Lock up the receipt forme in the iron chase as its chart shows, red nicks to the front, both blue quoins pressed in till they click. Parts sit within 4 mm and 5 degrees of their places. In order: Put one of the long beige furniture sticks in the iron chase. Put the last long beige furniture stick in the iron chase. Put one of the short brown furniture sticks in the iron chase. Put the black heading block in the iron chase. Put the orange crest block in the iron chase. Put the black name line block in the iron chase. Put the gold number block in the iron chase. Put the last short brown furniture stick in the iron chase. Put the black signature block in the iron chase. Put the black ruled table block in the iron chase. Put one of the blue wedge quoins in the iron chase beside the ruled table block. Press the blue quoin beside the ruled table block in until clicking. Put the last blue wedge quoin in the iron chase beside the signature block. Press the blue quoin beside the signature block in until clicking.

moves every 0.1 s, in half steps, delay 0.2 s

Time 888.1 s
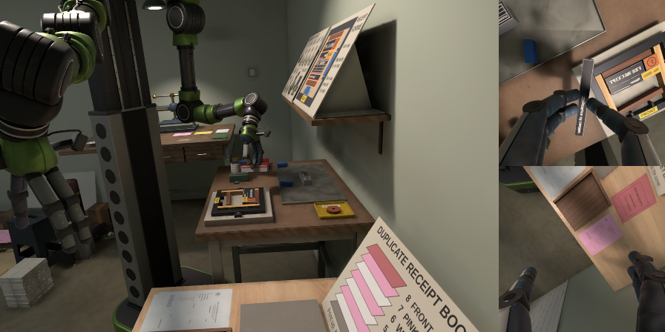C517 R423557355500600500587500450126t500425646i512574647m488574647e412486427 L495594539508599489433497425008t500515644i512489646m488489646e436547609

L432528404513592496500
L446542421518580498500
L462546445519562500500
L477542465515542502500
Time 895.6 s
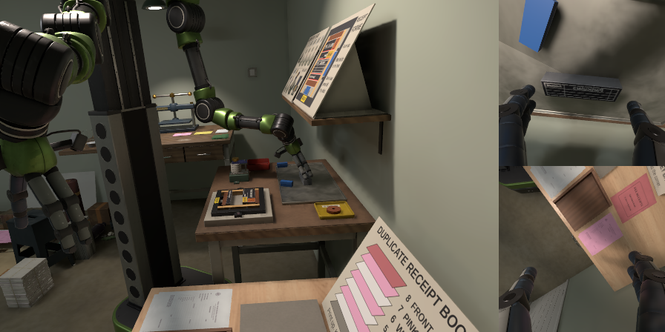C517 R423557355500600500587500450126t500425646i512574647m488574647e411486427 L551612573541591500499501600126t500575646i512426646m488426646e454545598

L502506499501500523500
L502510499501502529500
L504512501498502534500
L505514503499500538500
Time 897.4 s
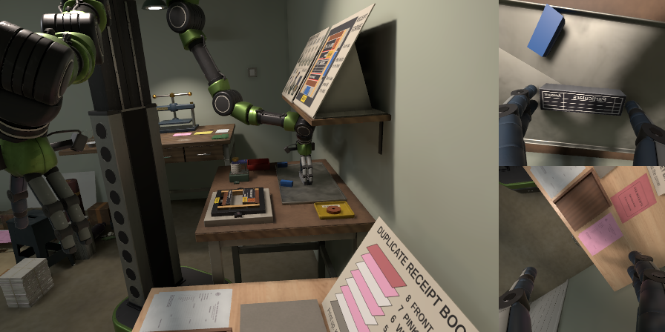C517 R423557355500600500587500450126t500425646i512574647m488574647e411486427 L551617572501600499499501600121t500570646i512432647m488431647e475538590

Lt500496500i500505500m500505500
Lt500499500i500501500m500499500
Lt500490503i500508502m500507502
Lt500480504i500516503m500515503
Lt500471503i500522503m500522503
L496496501503500495500i500522503
L493488498512496486500i500523503m500521503
L486480496523492472500m500522503
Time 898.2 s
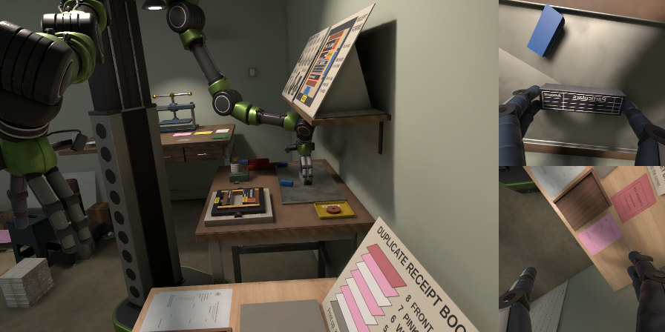C517 R423557355500600500587500450126t500425646i512574647m488574647e411486427 L551617572501600500499500600113t500566646i512435646m488435647e475539590

L479470492531486459500
L469460487528476447500
L463448482516462436500
L459446477492450435500
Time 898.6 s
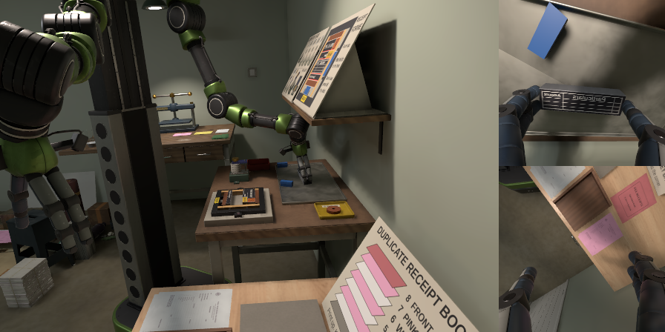C517 R423557355500600500587500450126t500425646i512574647m488574647e411486427 L548613571523596516489486598113t500565646i512435646m488435647e466541589

L462454472466442446500
L464464465443440459500
L467472460430438472500
L463474457426436483500
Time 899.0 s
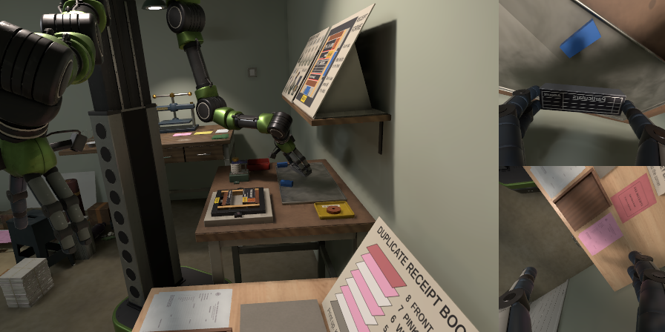C517 R423557355500600500587500450126t500425646i512574647m488574647e411486427 L542604565549586516456509589113t500566646i512435646m488435647e455545594

L460474452427434494500
L452472448429430501500
L444472442433428508500
L435472439440424517500
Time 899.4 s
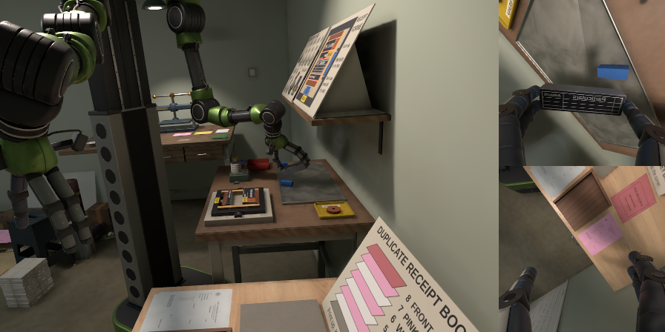C517 R423557355500600500587500450126t500425646i512574647m488574647e412486427 L535600556553585499428546552113t500566646i512435647m488435647e449546599

L429472434446420523500
L422476432455416529500
L418480431462414533500
L413486431467414535500
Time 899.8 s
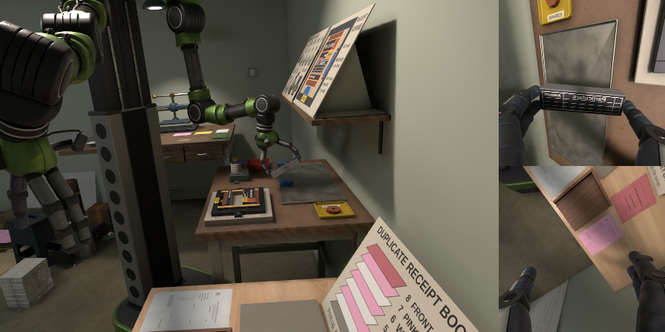C517 R423557355500600500587500450126t500425646i512574647m488574647e412486427 L523596544545589495411545495113t500566646i512435647m488435647e445547602

L409490430473414536500
L405494431477412534500
L403498430483410533500
L403504432486410529500
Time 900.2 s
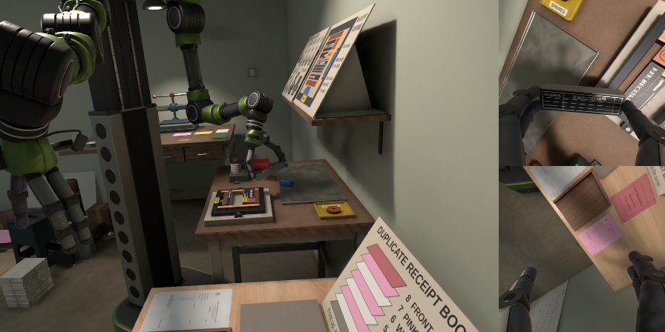C517 R423557355500600500587500450126t500425646i512574647m488574647e412486427 L507594532528596500421522443113t500566646i512435647m488435647e443547602

L408508433489410526500
L416514438491414524500
L426524446491420519500
L445534459492432515500
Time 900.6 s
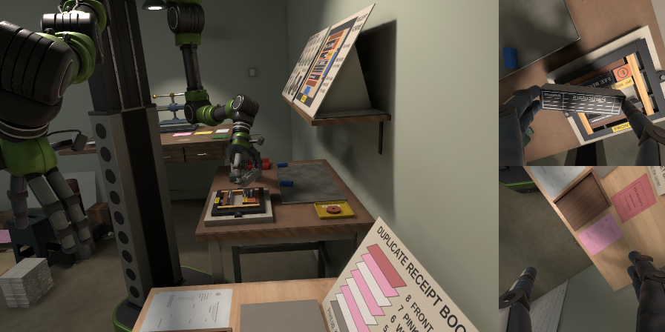C517 R423557355500600500587500450126t500425646i512574647m488574647e412486427 L490596520510599505461508408113t500566646i512435647m488435647e441547604

L466542471491446511500
L482538483492464509500
L492522494493480504500
hold
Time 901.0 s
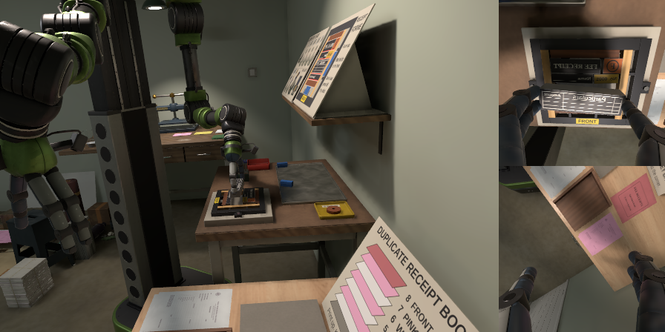C517 R423557355500600500587500450126t500425646i512574647m488574647e412486427 L482603514500600503496503400113t500566646i512435647m488435647e440547606

hold
hold
hold
hold
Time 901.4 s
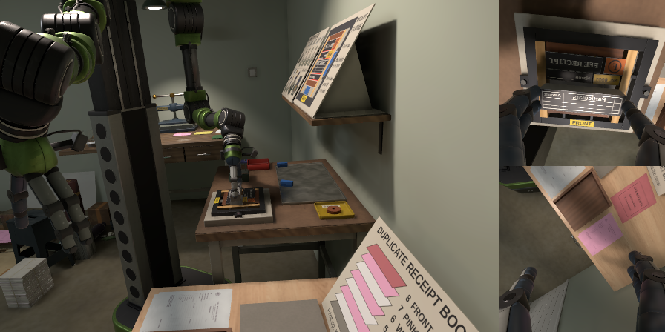C517 R423557355500600500587500450126t500425646i512574647m488574647e412486427 L482605514500600501499501400113t500566646i512435647m488435647e439547606

hold
L501496502t500473503i500524503m500521503
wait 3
L499506503
L499514503
L499522503502500499500
L501522502
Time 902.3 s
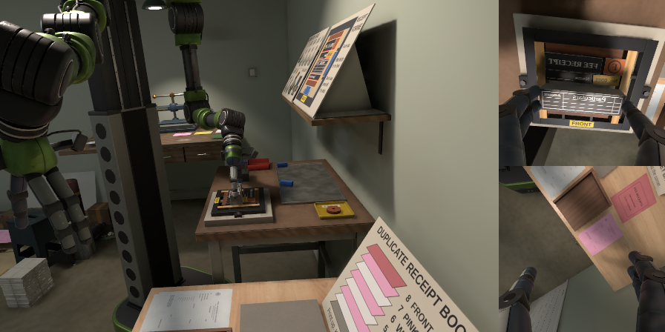C517 R423557355500600500587500450126t500425646i512574647m488574647e412486427 L482606513500600501499501400113t500566646i512435647m488435647e439547606

L501518502
L501512504
L503506503
L505500503
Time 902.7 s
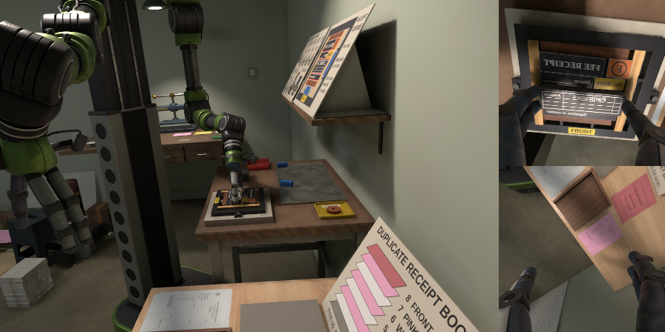C517 R423557355500600500587500450126t500425646i512574647m488574647e412486427 L482610513500600502499502400113t500566646i512435647m488435647e440547606

hold
hold
hold
L501500502t500486503i500512503m500510502
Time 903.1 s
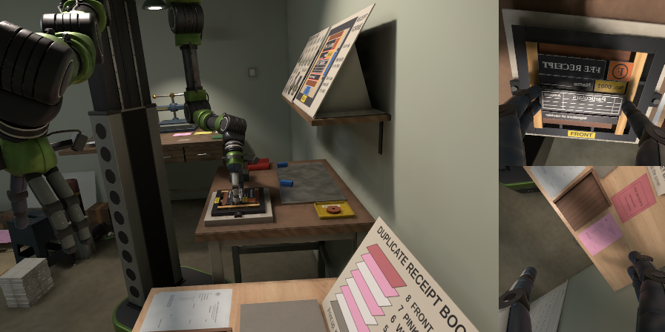C517 R423557355500600500587500450126t500425646i512574647m488574647e412486427 L483610513500600502499502400113t500566646i512435647m488435647e440547605

Lt500501500i500500501m500500501
L499498503t500502500i500499500m500499500
Lt500503500i500498500m500498500
Lt500504500i500496500m500496500
Lt500505500i500494500m500495500
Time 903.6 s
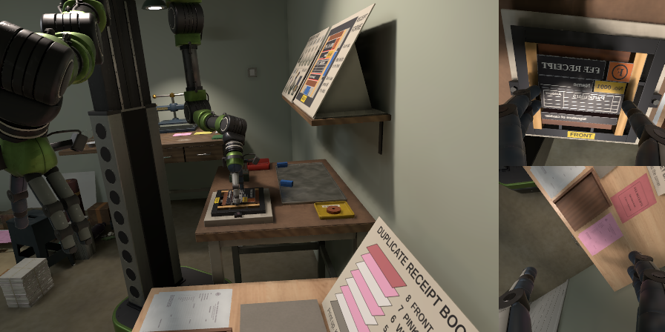C517 R423557355500600500587500450126t500425646i512574647m488574647e412486427 L483610513500600502499502400117t500568646i512434647m488434647e440547605

Lt500504500m500496500
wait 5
L499496503
L499490503
L499482503
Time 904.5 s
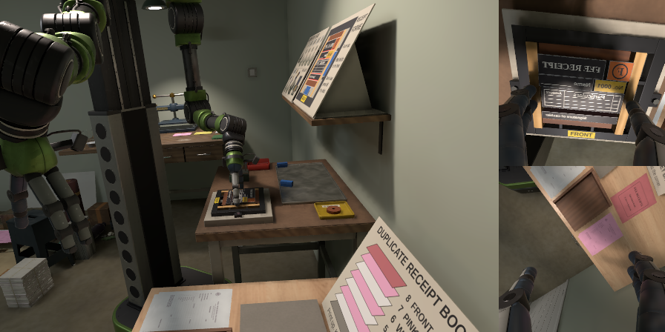C517 R423557355500600500587500450126t500425646i512574647m488574647e412486427 L483610513500600502499502400126t500573646i512428647m488428647e440547605

L501474504
L501474504
hold
hold
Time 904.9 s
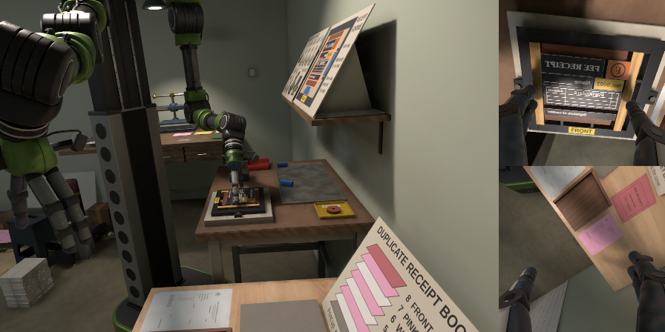C517 R423557355500600500587500450126t500425646i512574647m488574647e412486427 L483607513500600502499502400126t500573646i512428647m488428647e440547606

hold
hold
L507484508500504500500t500492500i500508500m500507500
L517472520499506498500t500488500i500512500m500511500
L535468539499512496500t500489500m500510500
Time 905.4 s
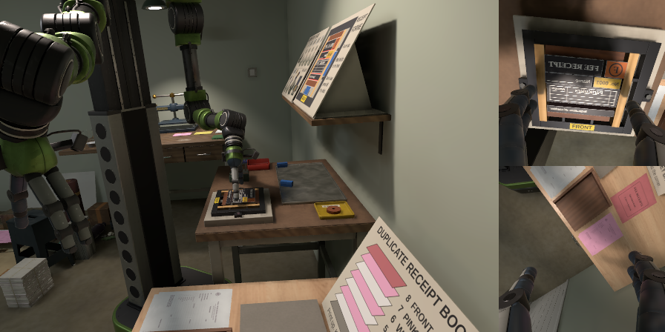C517 R423557355500600500587500450126t500425646i512574647m488574647e412486427 L483606514500600502499502400126t500573646i512428647m488428647e440547606

L551476557498516494500t500489499i500510499m500510499
L569488573496520493500t500489499i500511499m500510499
L580498582496522493500t500489500i500511500m500510500
L586506588495522491500t500488500i500512500m500511500
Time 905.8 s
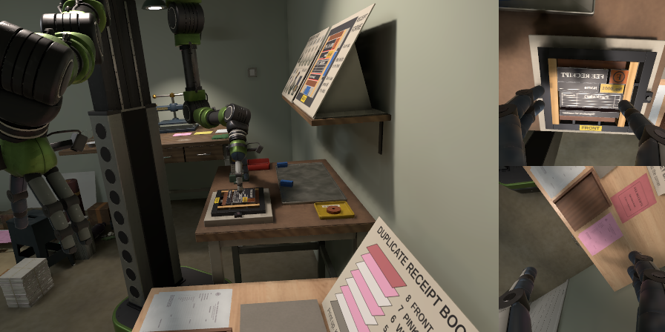C517 R423557355500600500587500450126t500425646i512574647m488574647e412486427 L490601521503600501491501400099t500559646i512442647m488442647e438547608

L586510588497522490500t500487500i500513500m500512500
L586510588497522490500t500488500i500512500m500511500
L586510588498522488500t500488500i500512500m500512500
L586514588498522488500t500488500i500512500m500512500
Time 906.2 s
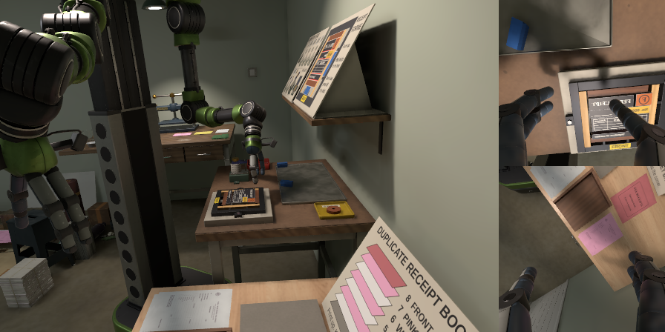C517 R423557355500600500587500450126t500425646i512574647m488574647e412486427 L505602536507600497478499403071t500544645i512456646m488455647e437547608

L586516586500524487500t500488500i500512500m500512500
L580524580503524489500t500489500i500512500m500512500
L570532570505522490500t500495500i500505500m500505500
L552540553507520496500t500496500i500505500m500506500
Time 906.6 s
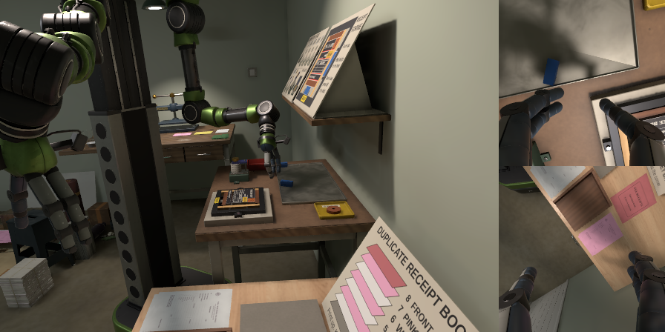C517 R423557355500600500587500450126t500425646i512574647m488574647e412486427 L521605551513599494464499407044t500530646i512470647m488468647e441547606

L532542534508516500500i500501500m500502500
L516530518t500494498i500505499m500505499
L505514509503504501500t500498500i500501500m500502500
Lt500501500
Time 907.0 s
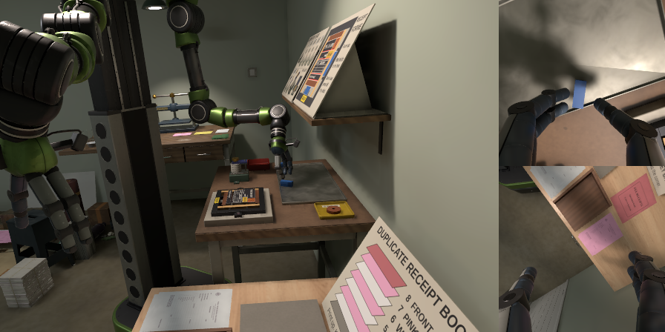C517 R423557355500600500587500450126t500425646i512574647m488574647e412486427 L530612559515599496453503412033t500525645i512475647m488474647e448547604

L499500503
hold
hold
L500504500503500503500
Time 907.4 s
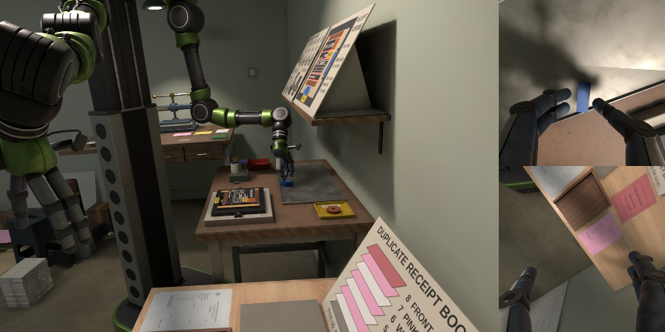C517 R423557355500600500587500450126t500425646i512574647m488574647e411486427 L530613560515599496452504412032t500525645i512476646m488476647e448547604

L500510500505500509500
L500516500509500514500
L502518499509500516500
L500516500509500516500
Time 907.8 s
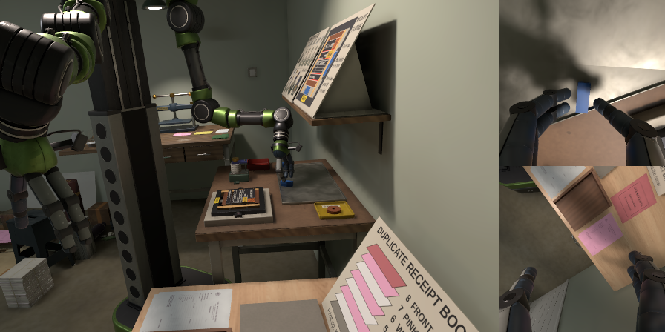C517 R423557355500600500587500450126t500425646i512574647m488574647e412486427 L530615560510599499452504412032t500525645i512476646m488476647e451546603

L500512500506500513500
hold
hold
L499500503
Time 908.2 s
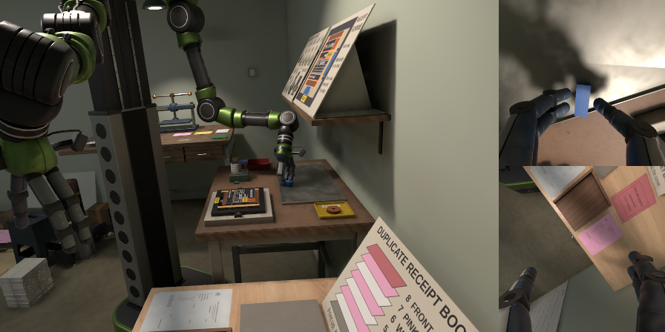C517 R423557355500600500587500450126t500425646i512574647m488574647e412486427 L530617559502600504452504412032t500525645i512476646m488476647e457545601

hold
hold
Lt500496500i500504500m500505500
Li500505500
Lt500496500m500506500
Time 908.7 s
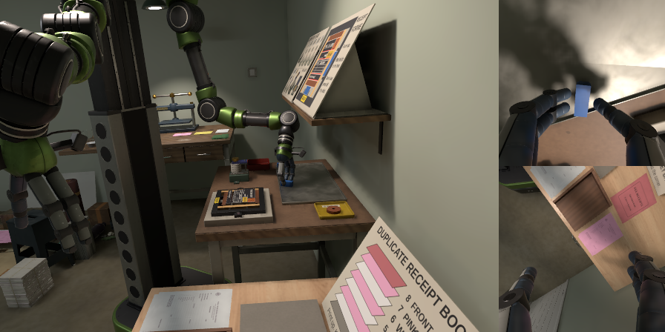C517 R423557355500600500587500450126t500425646i512574647m488574647e411486427 L530617559502600504452504412032t500525645i512476646m488476647e457545601

Lt500496500i500505500m500506500
Lt500496500i500505500m500506500
Lt500496500i500505500m500506500
Lt500496500i500505500m500506500
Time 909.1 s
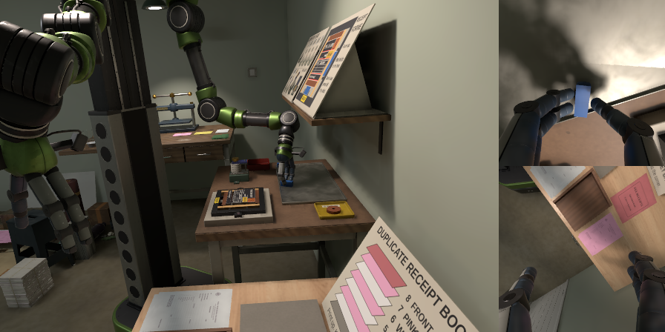C517 R423557355500600500587500450126t500425646i512574647m488574647e411486427 L530617559502600504452504412021t500520645i512482647m488483647e457545601

Lt500499500i500501500m500502499
Lt500495498i500504498m500505498
Lt500490496i500507497m500508496
L499498503t500487495i500509496m500510496
L496492501500498494500
L492482500498496486500i500509496m500510496
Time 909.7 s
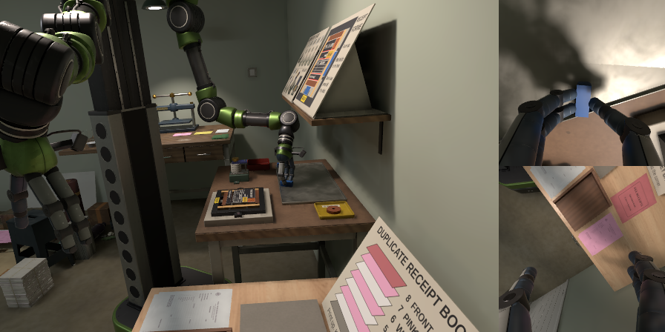C517 R423557355500600500587500450126t500425646i512574647m488574647e411486427 L530617559502600504452504412015t500518645i512485646m488486647e457545601

L482462495497492478500i500509497
L474442489495490472500
L461426470496486474500
L452422446494482481500
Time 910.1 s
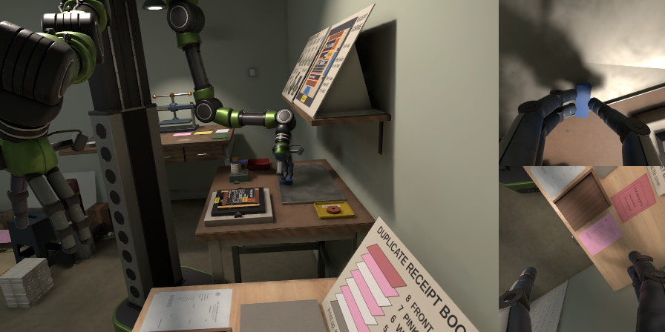C517 R423557355500600500587500450126t500425646i512574647m488574647e411486427 L528613559511599503455508411014t500517645i512485646m488486647e447547603

L442440422493480492500
L435466405490480501500
L432486398490482507500
L432492396489482512500
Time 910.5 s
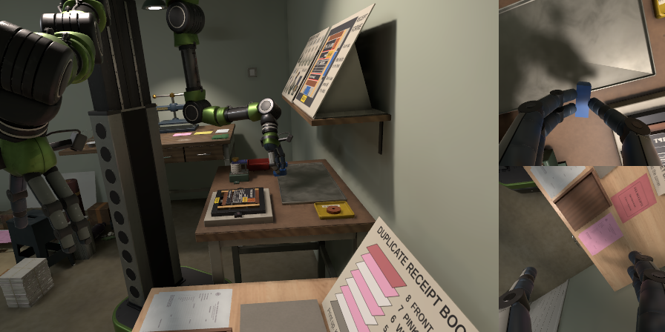C517 R423557355500600500587500450126t500425646i512574647m488574647e412486427 L520601548521598502466509406014t500517645i512485646m488486647e439547607

L431492394490480514500
L431492394490480516500
L430492392490482516500
L432492391490482516500
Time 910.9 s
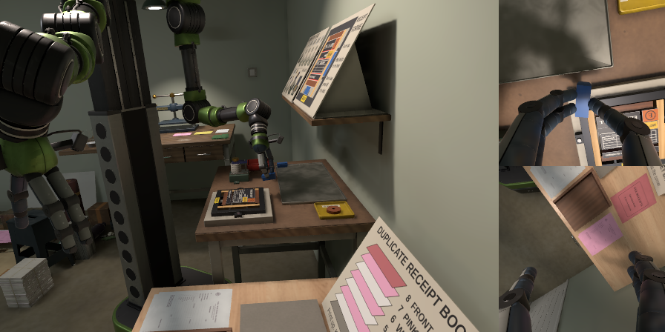C517 R423557355500600500587500450126t500425646i512574647m488574647e412486427 L508600529515599499477502403014t500517645i512485646m488486647e440547605

L432494391492480515500
L433496393492480515500
L435504399492482513500
L442514409493484511500
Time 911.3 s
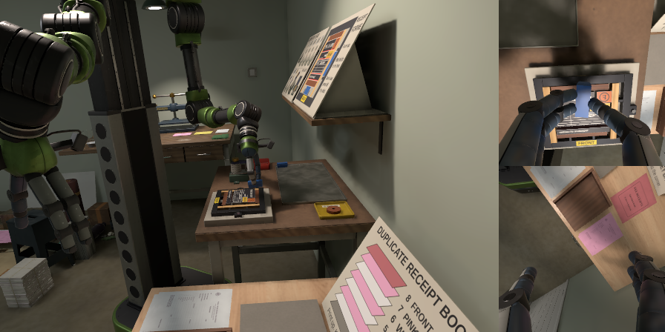C517 R423557355500600500587500450126t500425646i512574647m488574647e412486427 L495599509506600496489496401014t500517645i512485646m488486647e444547599

L454530433494490508500
L470540459497494505500
L484532482
hold
